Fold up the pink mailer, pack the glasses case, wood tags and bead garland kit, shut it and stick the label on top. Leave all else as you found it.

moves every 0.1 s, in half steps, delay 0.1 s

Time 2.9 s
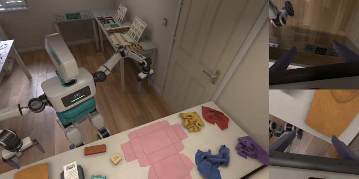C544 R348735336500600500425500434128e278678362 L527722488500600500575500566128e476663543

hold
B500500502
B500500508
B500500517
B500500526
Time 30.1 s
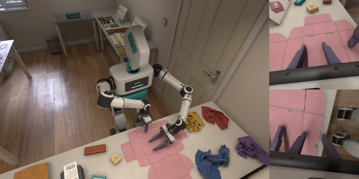C544 R526762408503600491462510592056e463658390 L537761371426560469461500592056e612708462

R503514494
R503506491
R504506490
R505506486
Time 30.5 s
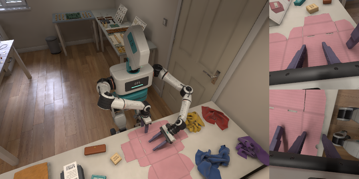C544 R526763408503600492462509592057e463659389 L537761371427560469461500592056e612708462

R505506483
R505506483
R507506481
R507506481
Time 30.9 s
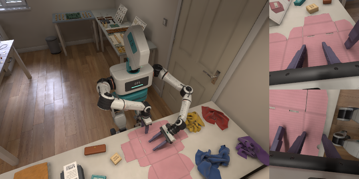C544 R526764406503600492461508592057e463660389 L537761372427560469461500592056e612708462

R507502484
R507496484
R507492484
R507490484
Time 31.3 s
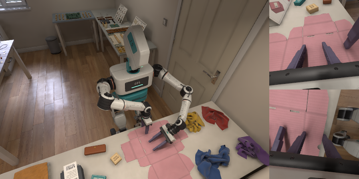C544 R527763406502600493462507592058e463660389 L537761372427560469461500592056e612708462

R507488484
R507488484
R505488483
R507486481
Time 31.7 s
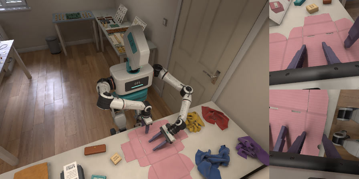C544 R527760405503600493462508592058e462659389 L537761372427560469461500592056e612708462

R507484481
R508484480
R508484480
R509484479
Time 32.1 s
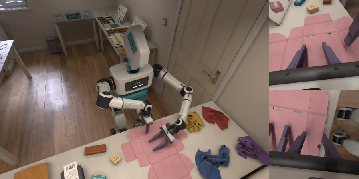C544 R527757404503600493462508592058e460657389 L537761372427560469461500592056e612708462

R509482476e494486506
R511482474
R511484474
R511488474
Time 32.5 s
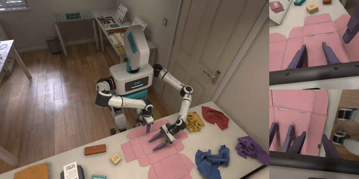C544 R528754402503600493462508592058e460656390 L537761372427560469461500592056e612708462

R509490473
R511490471
hold
hold
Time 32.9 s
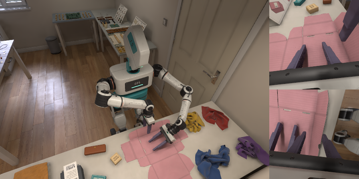C544 R529750399503600493462508592057e459656390 L537761372427560469461500592056e612708462

R504504487
hold
hold
R497486503481500491500
R491472519466500484500
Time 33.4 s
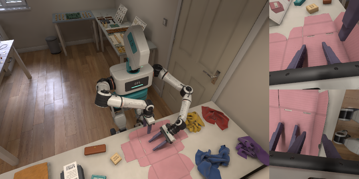C544 R529750399503600492462508592057e459655390 L537761372427560469461500592056e612708462

R488484533459500483500
R485514536459500485500
R488532530470500488500
R491538521481500491500
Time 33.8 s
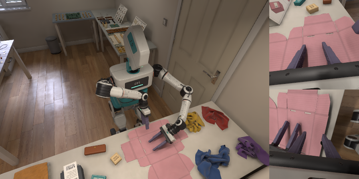C544 R527748405514592464464538585056e463643399 L537761371427560469461500592056e612708462

R496546510e550512512
R501550499499500499500
R505532486
R508508477
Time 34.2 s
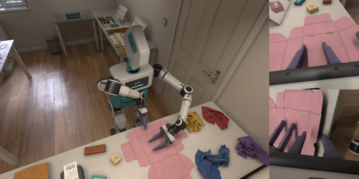C544 R525757408519588456466548581056e473645402 L537761371427560469461500592056e612708462

R512488470
R513478469501502501494
R513476469504500501500
R515480467509500503480
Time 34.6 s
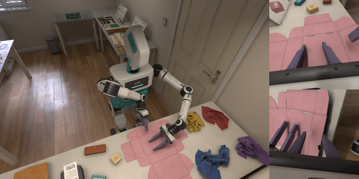C544 R527755404518588457466547581056e470645401 L537761371427560469461500592056e612708462

R512492467519500509500
R512502470529500513463
R512512473537500516500
R509518479543500516492
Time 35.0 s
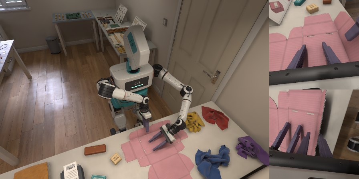C544 R529753399512594469464533587020e463647397 L537761372427560469461500592056e612708462

R504516487541500515500
R501514493533500512487
R500510497517500508500
hold
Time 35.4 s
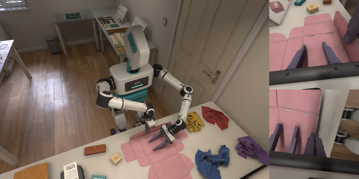C544 R530755397501600497462503592003e461658389 L537761371427560469461500592056e612708462

R501508499500500500500
hold
hold
L504526510
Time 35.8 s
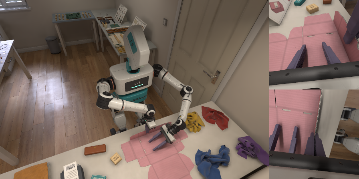C544 R530755397501600499462501592003e461658389 L537761371427560469461500592056e612708462

L510492510e508464500
L527446506506500494500
L547402503507496501504
R500508500 L570408511523480514500
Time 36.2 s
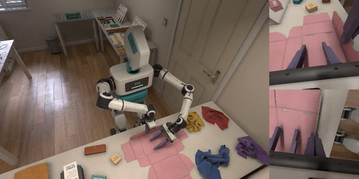C544 R530755397500600499462501592003e461658389 L540756373428563471461499592057e614702462

L582436518540464527508
L585456521549454536500
R499506501 L581464522553452537504
R492496506500500497500 L578468522555452538500
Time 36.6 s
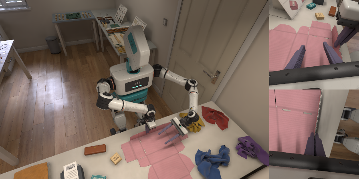C544 R530755397500600499462501592003e461658389 L558739377424557468442463572069e622695474

R483480512498498490500 L580470521555452541504
R474460522495498485500e439464509 L578468522556456542500e516486538
R467448529495500482500e424454516 L577466521558458541504
R463444531495500479500e414464518 L577466521558460541500
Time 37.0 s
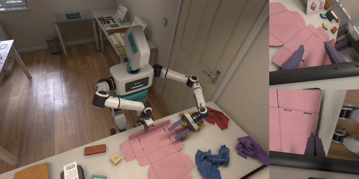C544 R527750399507600496461506592003e454653390 L574733381421549464440426532073e626694481

R464446529495500479500 L577474521558462544503
R471458525497500483500 L570502520553466540500
R481472517498502490500 L558532517545474534500
R490488507 L537558510527484521500
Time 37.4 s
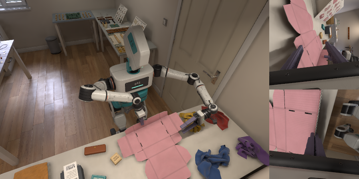C544 R520738405523597491463517591003e436647394 L590728386418539459465408482080e627693486

R499498501501500499500 L507566501510496507500
L469552487501504501500
L437534473501508501500
L424526466503512503500
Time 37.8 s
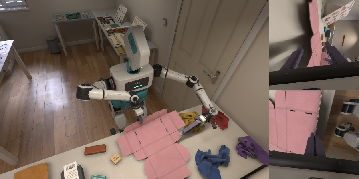C544 R518737406524597491464518592003e433647395 L590741385416536460476408468080e625700481

L421526467504514504500
L426518468504514504500
L434502470500514503489
R499504501500500500500 L456468477490514502500
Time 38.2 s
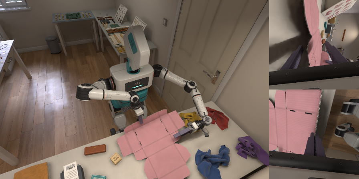C544 R519737406524597491464518591003e433647395 L575745379411535469476408468080e620703471

R499506501499500501500 L476440485480514500478
R500512503494500503500 L489442497472520501500
R502516504489500506500 L490458510465530502488
R502522504486500509500 L492468520458538501500
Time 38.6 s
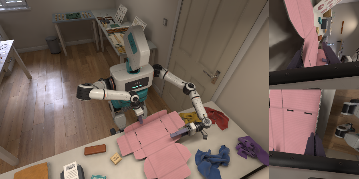C544 R518739406524596487464521591003e437645396 L569735376407530478473405488048e613702462

R503524506488500510500 L491470527455542498489
R502526504488500510500 L490474534455542495500
R502526504488500510500e557480516 L491478538455542493488
R502522504489500509500e556482517 L492484540456538488500
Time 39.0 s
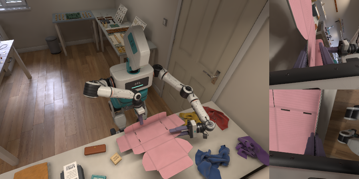C544 R519743407519596478463528589003e445642397 L567729381404527495473407524036e607701455

R502518504490500507500e547490512 L494486538460532487488
R500514503492500506500e536498509 L494490533469522487500
R500512503494502506500e526500505 L495494523477514489488e528476526
L499500510487506493500
